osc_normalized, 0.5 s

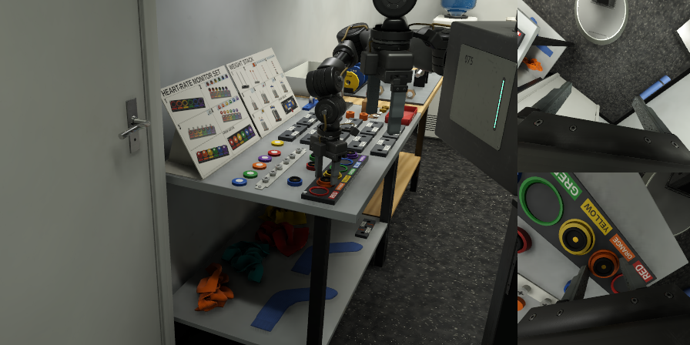R 327 -420 38, -1 0 -100, -50 87 0, 55. L 371 110 385, 0 0 -100, 0 100 0, 110. Base. Camera 696 990 656, -11 -92 -39, -99 11 2

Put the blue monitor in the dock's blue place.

[0.361, -0.181, 0.202, -0.001, -0.009, 0.000, -0.08, 0.000, 0.000, 0.000, 0.000, 0.000, 0.000, -1.00, 0.000, 0.000, 0.000]
